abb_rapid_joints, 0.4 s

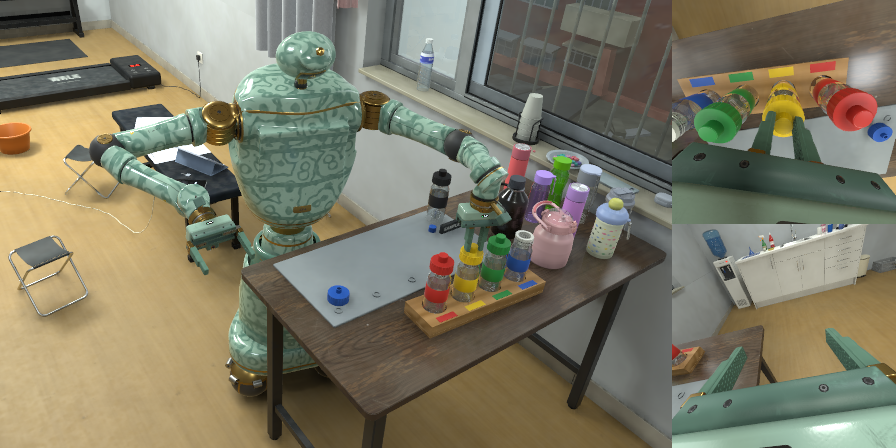R joints 71 83 -76 129 12 -36 -88, 558 -311 976, 92 25 -30, 26 -97 -1, 110. L joints 96 36 -70 62 123 -127 60, 634 320 957, 1 0 -100, -15 -99 0, 24. Torso joints 246. Base. Camera 1729 -513 1840, -78 31 -54, 34 94 6
T_ROB_R: MoveAbsJ [70.7,83.4,-75.7,129.3,11.6,-36.3,-88.1], vmax, fine, tool0;
T_ROB_R: g_MoveTo 110.0;
T_ROB_L: MoveAbsJ [96.4,36.4,-70.1,61.7,123.2,-127.4,59.9], vmax, fine, tool0;
T_ROB_L: g_MoveTo 24.4;
Set_torso [246.5];
Set_base [0.0,0.0,0.0];

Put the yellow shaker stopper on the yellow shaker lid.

T_ROB_L: MoveAbsJ [96.4,36.3,-70.1,61.5,123.1,-127.3,59.8], vmax, fine, tool0;
T_ROB_L: g_MoveTo 48.5;
